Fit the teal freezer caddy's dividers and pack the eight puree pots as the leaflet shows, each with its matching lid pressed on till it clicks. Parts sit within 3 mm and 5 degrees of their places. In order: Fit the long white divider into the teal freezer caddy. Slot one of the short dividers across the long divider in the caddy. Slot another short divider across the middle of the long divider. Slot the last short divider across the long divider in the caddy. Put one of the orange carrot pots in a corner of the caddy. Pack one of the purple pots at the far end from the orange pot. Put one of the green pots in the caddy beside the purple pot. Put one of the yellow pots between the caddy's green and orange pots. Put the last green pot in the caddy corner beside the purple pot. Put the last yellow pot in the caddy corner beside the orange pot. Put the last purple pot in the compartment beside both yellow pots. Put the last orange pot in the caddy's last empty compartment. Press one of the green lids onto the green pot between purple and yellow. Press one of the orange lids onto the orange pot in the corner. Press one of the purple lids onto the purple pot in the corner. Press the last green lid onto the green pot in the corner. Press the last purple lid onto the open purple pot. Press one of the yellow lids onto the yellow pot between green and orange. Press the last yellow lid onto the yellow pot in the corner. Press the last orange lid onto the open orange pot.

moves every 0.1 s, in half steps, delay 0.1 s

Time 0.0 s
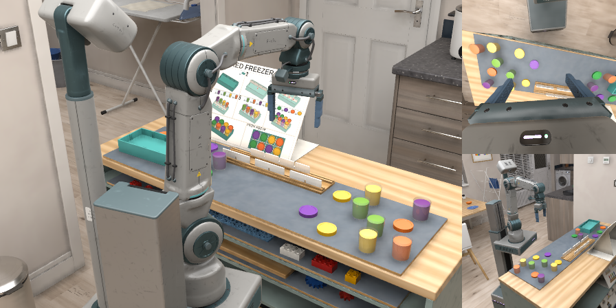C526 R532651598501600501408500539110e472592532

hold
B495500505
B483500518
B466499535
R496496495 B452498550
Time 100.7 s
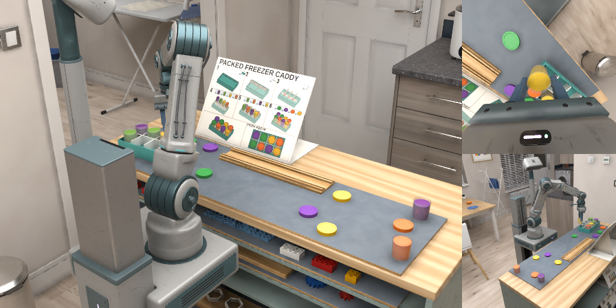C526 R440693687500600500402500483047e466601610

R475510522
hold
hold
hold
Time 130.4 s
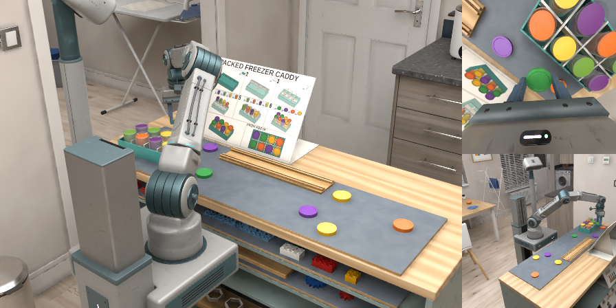C526 R440702725500600500402500483053e469626644

R409480473
R426486476
R446490482
R472496491
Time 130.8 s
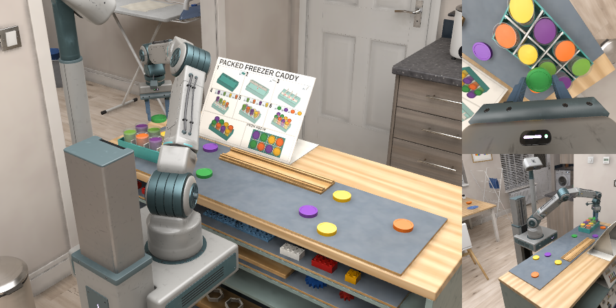C526 R423698720500600500402500483053e462624643

hold
hold
hold
hold
hold
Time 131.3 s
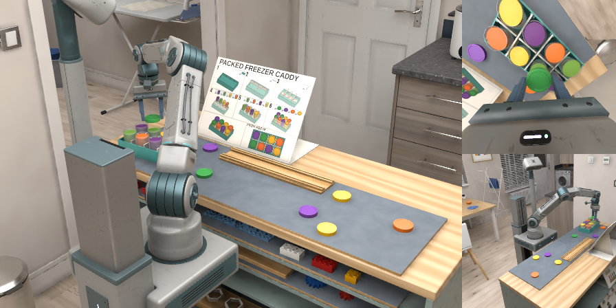C526 R421698720500600500402500483053e461624643

hold
R501512497
R503524497
R505530496
R504528498
R501524497
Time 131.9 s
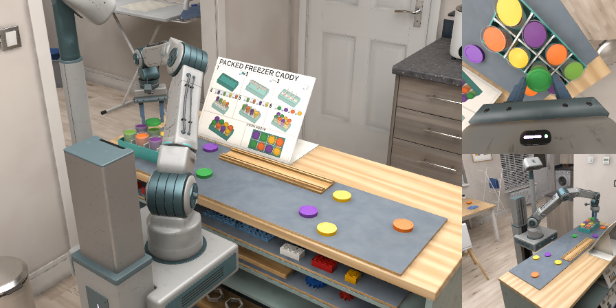C526 R421703719500600500402500483053e462625643

R500518500
R500518500
R500520500
R500524500
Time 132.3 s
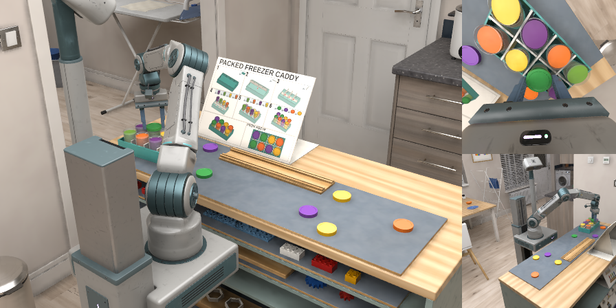C526 R421707719500600500402500483053e462626644

R500522500
R500524500
hold
R502512499
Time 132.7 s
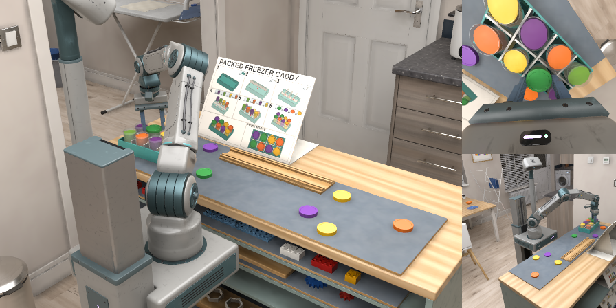C526 R421708719500600501401500483053e462626644

R502500499
R502492499
R500484500
hold
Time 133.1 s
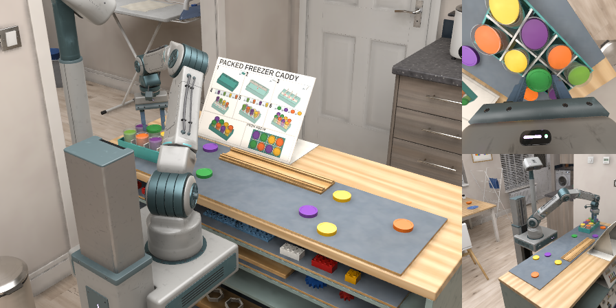C526 R421706719500600500401500483053e462625644

hold
R500498500
hold
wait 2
R500504500
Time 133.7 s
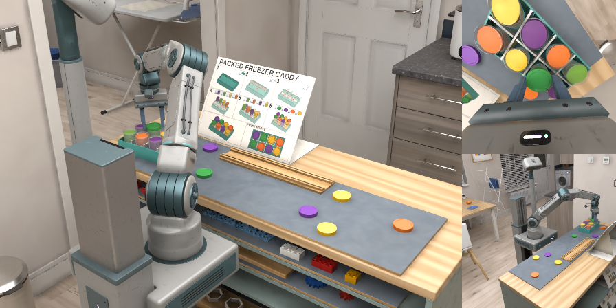C526 R421705719500600500402500483053e462625644

R499510498
R499512498
R500508500500500500515
hold
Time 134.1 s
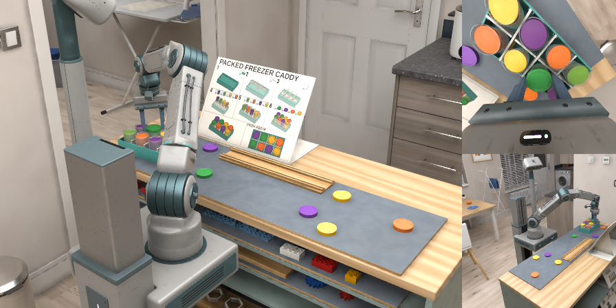C526 R421707719500600500402500483068e462626644

hold
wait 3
R499484498
R502470504e503496497
R508462527502504499500e499512512
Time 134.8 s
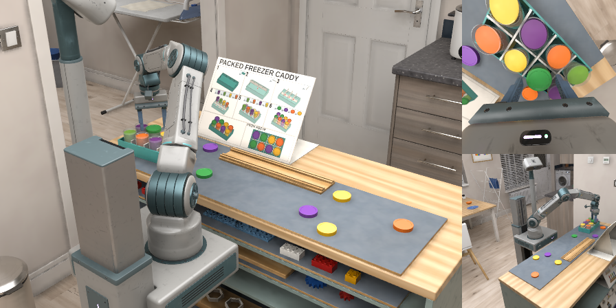C526 R421704719500600500402500483068e462625644

R516472556500508500500
R521498576500510500500
R522526578500510500500
R518556564500510500500
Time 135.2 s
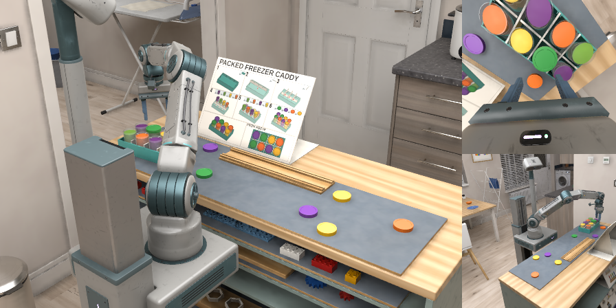C526 R425703732500600500401500489068e459635652

R513572549502512499500
R508566534502508499500
R505548522502506499500
R503524512
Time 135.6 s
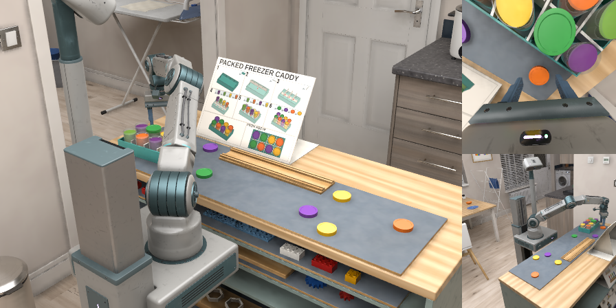C526 R427716740500600500400500495068e457646658

R502508504
hold
hold
hold
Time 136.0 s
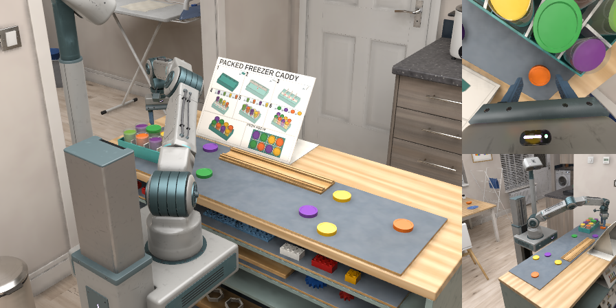C526 R427717741500600500400500496068e456647658

R499516503
R498532505
R498540505
R501534502
R502520499
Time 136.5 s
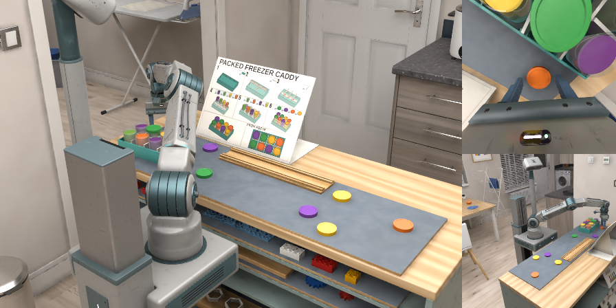C526 R427723742500600500400500496068e456650660

hold
hold
R500498500500500500472
hold
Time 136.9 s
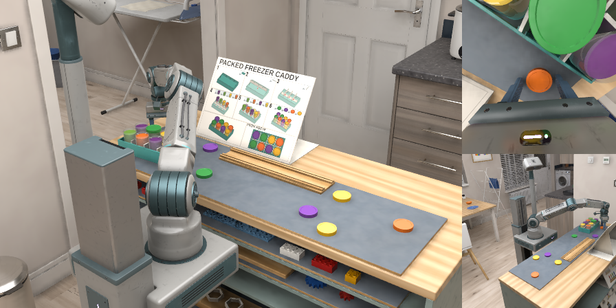C526 R427725742500600500400500496062e456650660

hold
hold
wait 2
R499492498
R499478498
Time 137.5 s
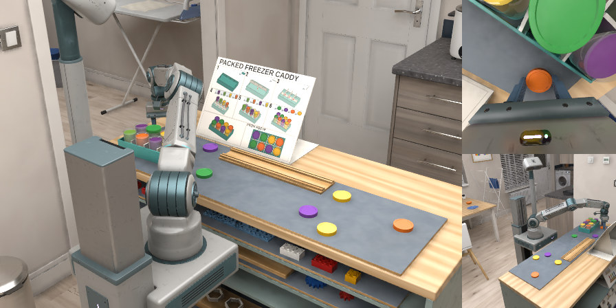C526 R427724742500600500400500496052e456650660

R499448498500498500500
R503420497500496500500
R511408480500494500500
R521414458500494500500e534432463
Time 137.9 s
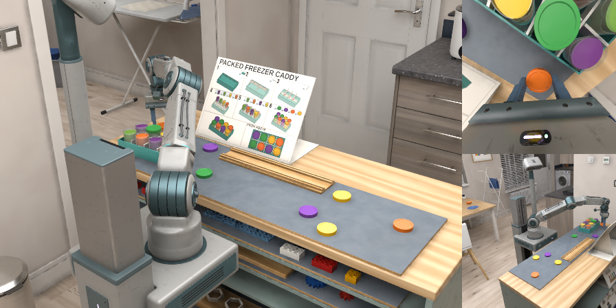C526 R427711740500600500400500493052e456644657

R534432434498492501500
R542454418498492501500
R544474408498494501500
R545484404500494500500
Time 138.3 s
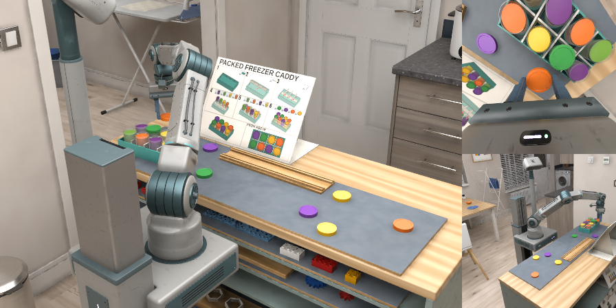C526 R435700725500600501401500488052e467626644

R545490405498494501500
R545492410498494501500
R535494427498494501500
R527496447
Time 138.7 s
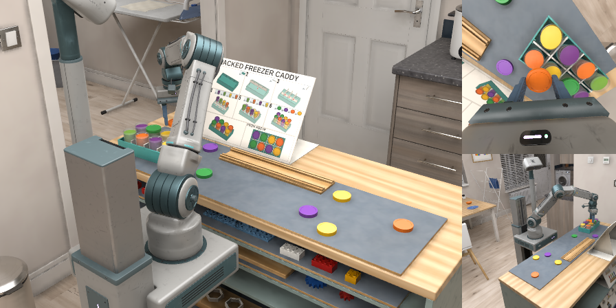C526 R443698707500600501401500484052e474613628

R514498472
hold
R500500500
hold
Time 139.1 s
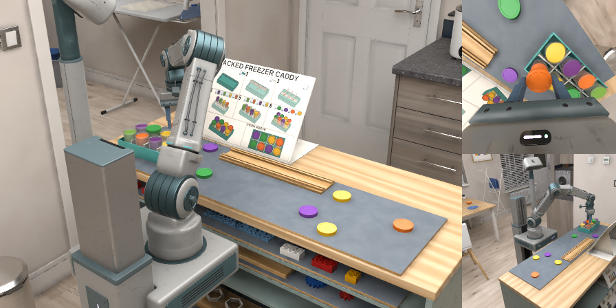C526 R445698703500600500401500483052e474611625

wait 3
R500512496
R501524493e509506505
R502530495
R501530497
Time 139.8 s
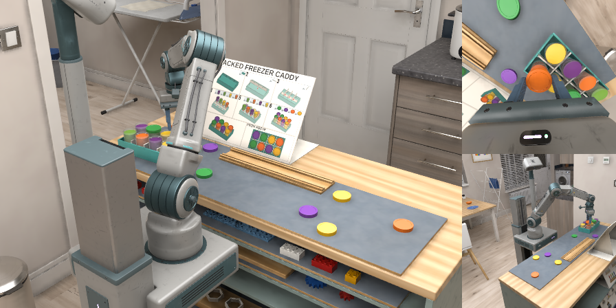C526 R445701703500600500401500483052e476612626

R499524498
R500518500
R502518499
R502522499
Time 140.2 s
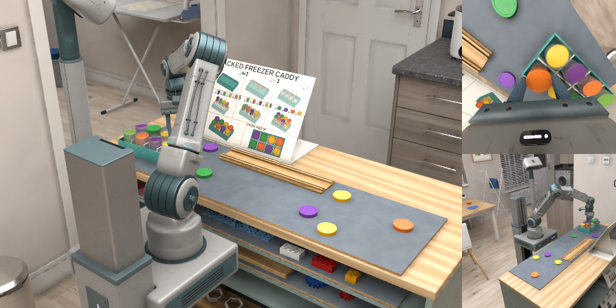C526 R445706703500600500401500483052e476613627

R500524500
R500522500
R500524500
hold
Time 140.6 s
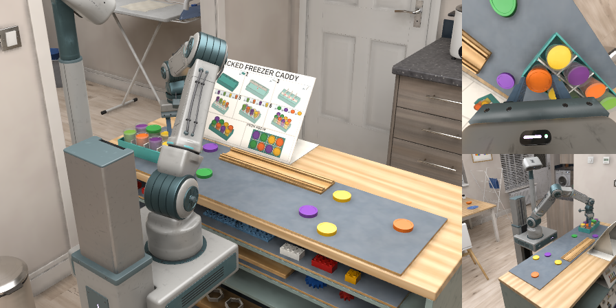C526 R445708702500600501401500483052e476613628

R500512500
R500500500
R500492500
R500486500
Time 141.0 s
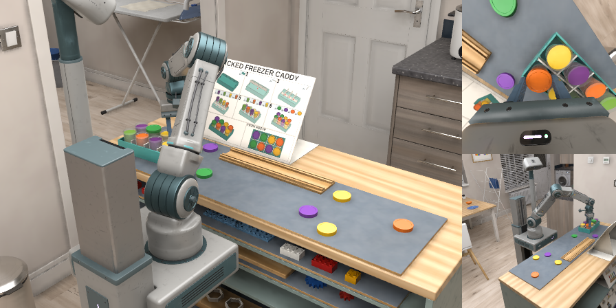C526 R445707703500600500401500483052e476613627

R500486500
R500492500
hold
hold
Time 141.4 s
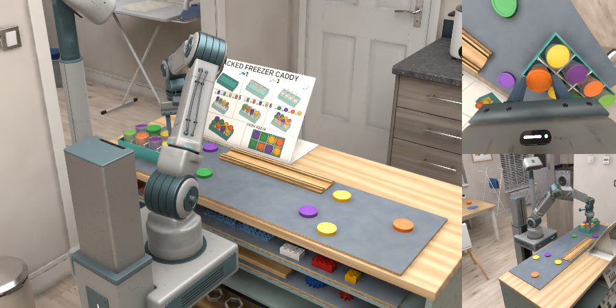C526 R445706703500600500401500483052e476613627

hold
R502506499
R502510499
R502512499
R500508500500498500516
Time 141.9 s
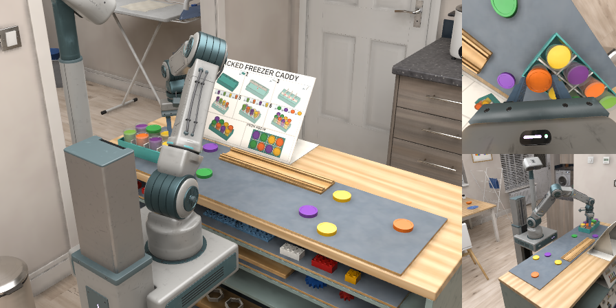C526 R445707702500600500401500483052e476613627

hold
R500502500500500500500
hold
hold
hold
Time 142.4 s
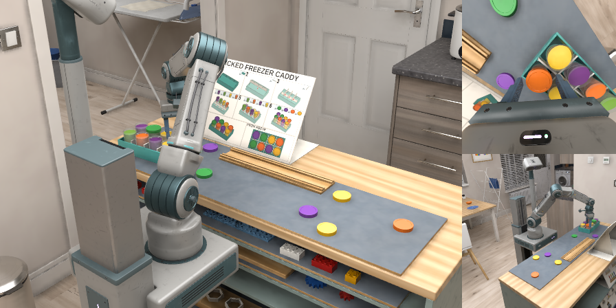C526 R445708702500600500402500483068e476613628

R499482498
R504466500
R530460513
R559470529
R580496541
